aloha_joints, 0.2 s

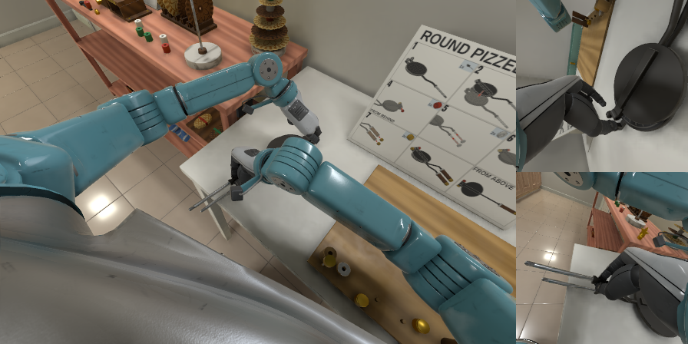R joints 53 0 -75 102 33 -70 47, 337 186 55, -23 21 -95, 67 74 0, 0, tips 12 45 122, 17 51 125, 7 45 63. L joints 60 29 -56 80 88 -62 -93, 564 80 48, 46 -21 -87, 42 91 0, 22, tips 17 -21 124, 18 -72 125, 6 -44 68. Torso joints 275. Base. Head 26 59. Camera 141 30 514, 46 23 -86, 45 -90 0
[1.048, 0.510, -0.970, 1.400, 1.541, -1.082, -1.622, 0.23, 0.017, -0.021, 0.124, 0.018, -0.072, 0.125, 0.006, -0.044, 0.068, 0.930, -0.007, -1.310, 1.773, 0.582, -1.224, 0.812, 0.00, 0.012, 0.045, 0.122, 0.017, 0.051, 0.125, 0.007, 0.045, 0.063, 0.275, 0.000, 0.000, 0.000, 0.461, 1.037]

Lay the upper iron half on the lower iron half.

[1.064, 0.527, -0.961, 1.442, 1.542, -1.104, -1.582, 0.26, 0.016, -0.019, 0.124, 0.016, -0.075, 0.125, 0.006, -0.044, 0.074, 0.931, -0.005, -1.309, 1.774, 0.584, -1.225, 0.811, 0.00, 0.018, 0.063, 0.113, 0.021, 0.030, 0.114, 0.007, 0.044, 0.063, 0.275, 0.000, 0.000, 0.000, 0.461, 1.037]
